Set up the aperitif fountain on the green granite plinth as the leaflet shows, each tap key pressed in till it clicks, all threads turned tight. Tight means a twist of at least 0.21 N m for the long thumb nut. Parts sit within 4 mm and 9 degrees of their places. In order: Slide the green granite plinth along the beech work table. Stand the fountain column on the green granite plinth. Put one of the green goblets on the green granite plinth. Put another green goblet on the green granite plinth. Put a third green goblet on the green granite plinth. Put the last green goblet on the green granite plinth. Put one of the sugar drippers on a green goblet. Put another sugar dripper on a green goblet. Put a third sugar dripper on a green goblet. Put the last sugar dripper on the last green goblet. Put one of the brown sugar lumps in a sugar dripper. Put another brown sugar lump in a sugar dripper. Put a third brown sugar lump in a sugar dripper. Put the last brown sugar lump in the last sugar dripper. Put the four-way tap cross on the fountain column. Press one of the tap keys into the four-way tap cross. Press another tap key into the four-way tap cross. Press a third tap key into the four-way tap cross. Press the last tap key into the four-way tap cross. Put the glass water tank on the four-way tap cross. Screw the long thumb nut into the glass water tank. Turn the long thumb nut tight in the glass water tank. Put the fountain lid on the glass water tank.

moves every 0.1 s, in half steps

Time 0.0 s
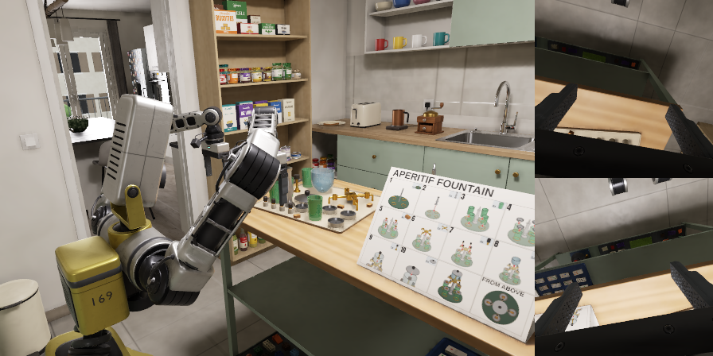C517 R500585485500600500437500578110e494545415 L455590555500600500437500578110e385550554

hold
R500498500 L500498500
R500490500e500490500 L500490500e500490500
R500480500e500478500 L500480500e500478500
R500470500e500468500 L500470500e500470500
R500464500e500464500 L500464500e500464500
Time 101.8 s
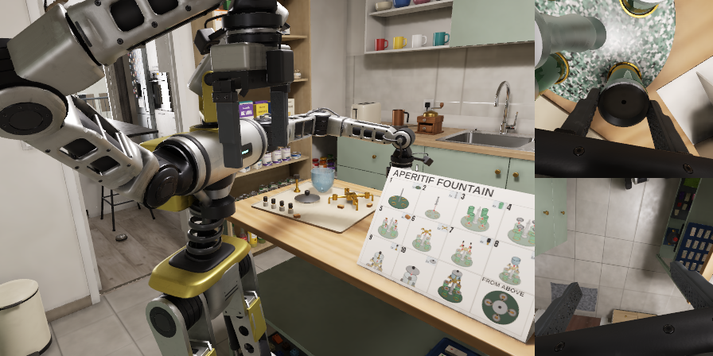C517 R499526363500600500547500588110e435502351 L607612530500600499481499402058e545547566

L500502500500500500511
L500502500500500500500
hold
hold
hold
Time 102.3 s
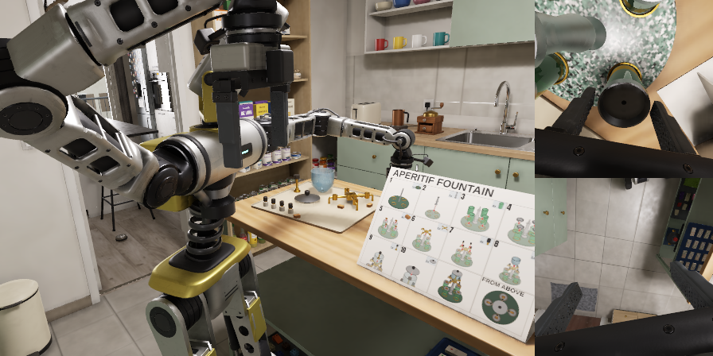C517 R499526363500600500547500588110e435502351 L607612530500600499481499402069e545547566

L500472500
L500446506500496500500
L496442534499484498500
L492454564500472494500
L490478590500460492500
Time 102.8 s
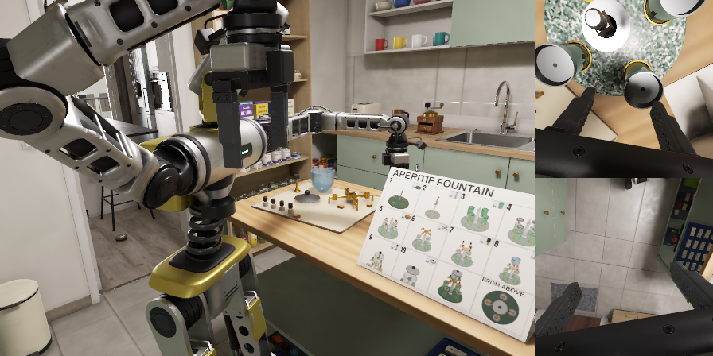C517 R499526363500600500547500588110e435502351 L606600540503600499496499400069e540545570

L490498607500450490500
L488506614503448488500
L488506614503448488480
Re500498500 L488506614504448491500e456506520
L488512613506448491500e464510514
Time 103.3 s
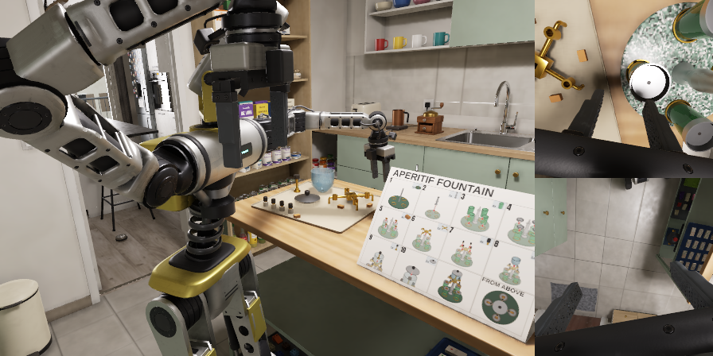C517 R499526363500600500547500588110e435502351 L602602571512599506545500411049e525546578

L488530606506452491500
L487550600506456491500
L491572578506466493500
L493586552503478497481
L498578526502488499500
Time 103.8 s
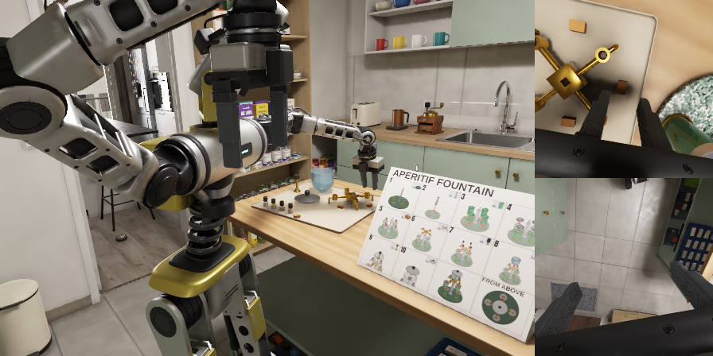C517 R499526363500600500547500588110e435502351 L600620592514598514571500430030e522546579

L500556510
L500530502
hold
hold
hold
L500516498500498500500
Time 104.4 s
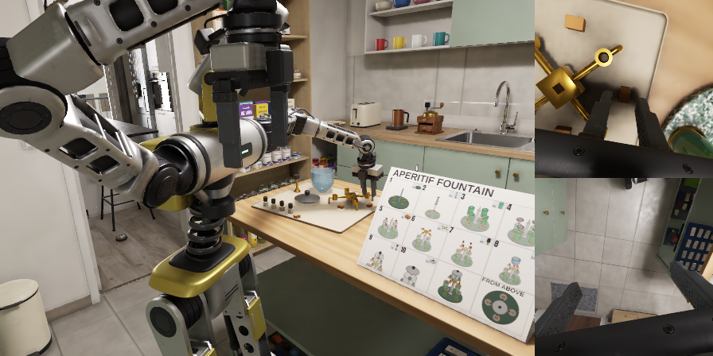C517 R499526363500600500547500588110e435502351 L600625593514598515572500430030e525546578

L503534497500496500500
L503542497500496500500
L503540497500496498500
L500532498
L498522500500498500500
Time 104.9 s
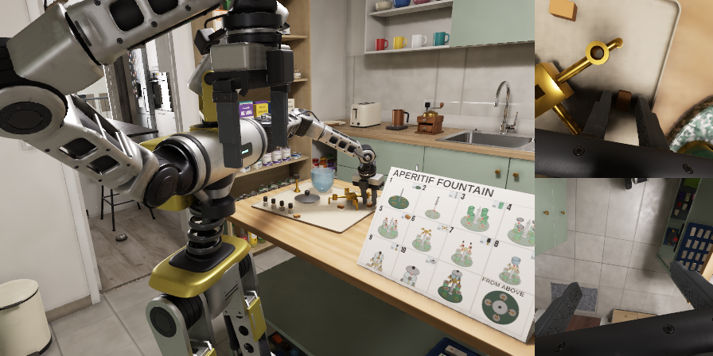C517 R499526363500600500547500588110e435502351 L600634592514598515574500433030e529547576

hold
L500502500
hold
L500500500500500500483
hold
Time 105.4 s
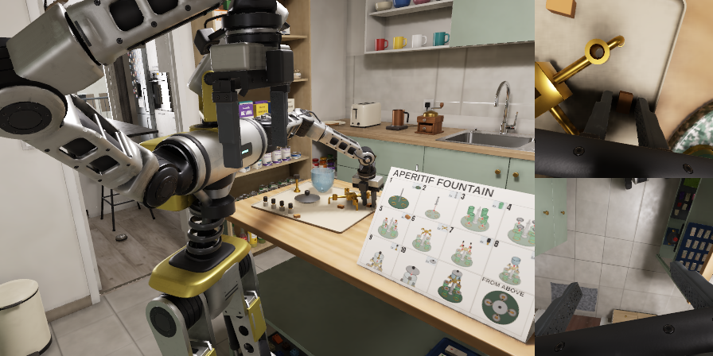C517 R499526363500600500547500588110e435502351 L600636592514598515574500433016e530547576

hold
hold
L500500500500500500497
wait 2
L500468500
L502436499500502500500
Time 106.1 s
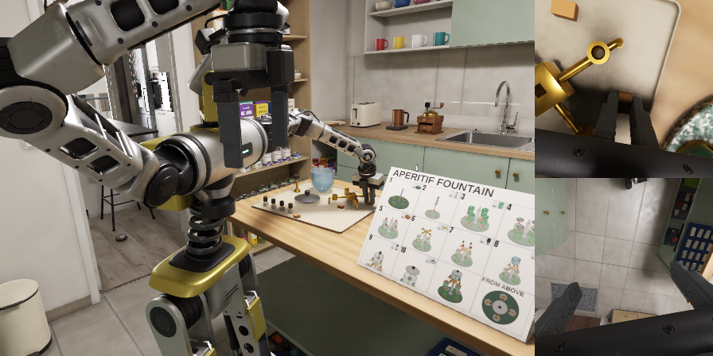C517 R499526363500600500547500588110e435502351 L600632592514598515574500433016e529546577

L511408490500508500500e468500511
L523394481500518500500e480504507
L542400465500534500500
L560416449500548500500
L574440436500560500500
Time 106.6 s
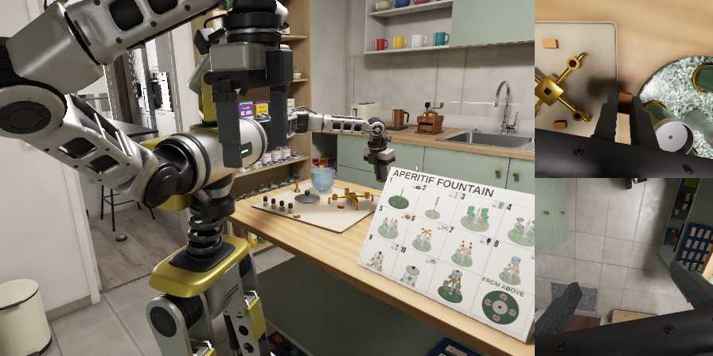C517 R499526363500600500547500588110e435501351 L611606583519598510551499414016e527546577

L579460431500564500500
L580472429500566500500
L578476427500566500500
L572476425502566500500
L565476421502566500500
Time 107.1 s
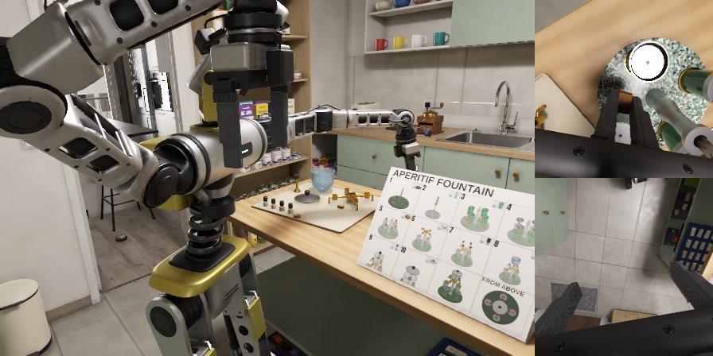C517 R499526363500600500547500588110e435501351 L630599565521598499496500400016e547544565

L556476417500566498500
L545476412500564498500
L527476402500564500500
L510482393500564500500
L500510395500560500500
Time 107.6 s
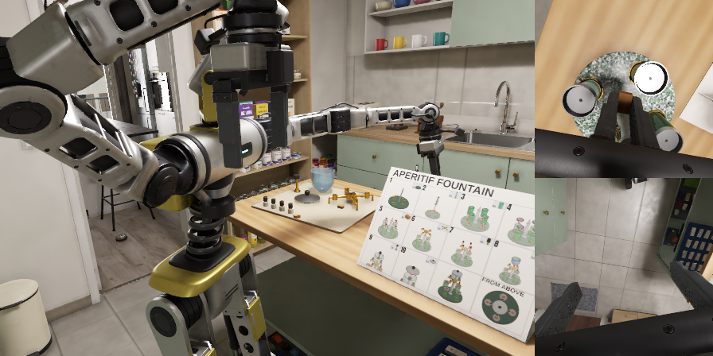C517 R499526363500600500547500588110e435501351 L640593539516598487439500421016e559542550

L494542408500550500500
L494556443498532500500
L498554477498514500500e503512495
L499532496
L500510500
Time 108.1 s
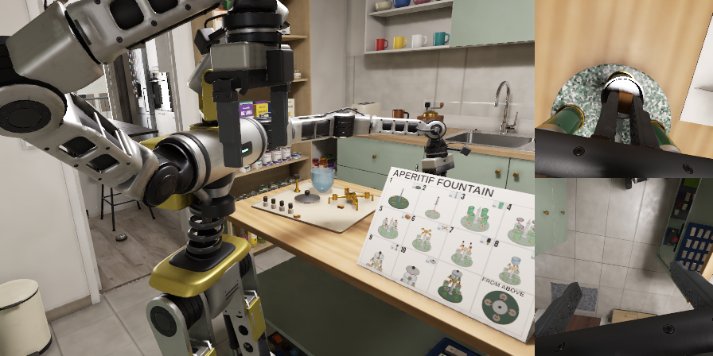C517 R499526363500600500547500588110e435501351 L639605525513598483420500440016e561546547

hold
hold
L500514502
L500528502
L500528500
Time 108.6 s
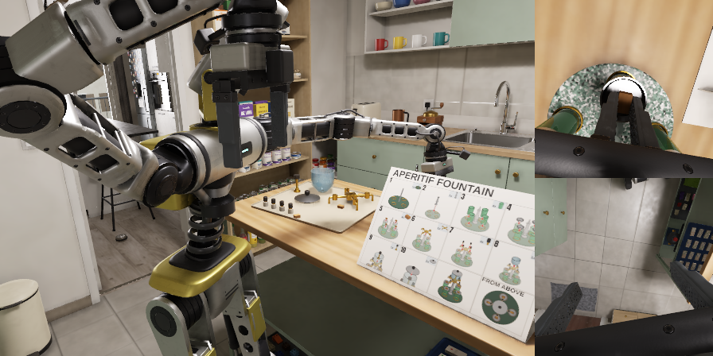C517 R499526363500600500547500588110e435501351 L639609526513598483421500439016e561547547

L500518498
L500508500
L500502500500500500507
hold
hold
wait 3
